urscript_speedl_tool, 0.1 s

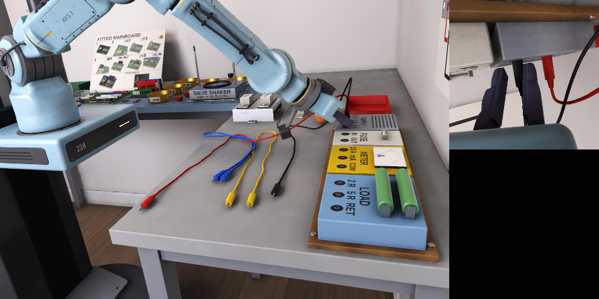R 225 238 738, 76 64 14, -18 0 98, 19. Base. Camera 296, -4 35 93, 99 12 0

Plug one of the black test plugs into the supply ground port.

speedl(in_tool([-0.001, 0.003, -0.047, 0.01, 0.10, -0.08]), a=5)
rq_move(166)
set_base([0.000, 0.000, 0.00])
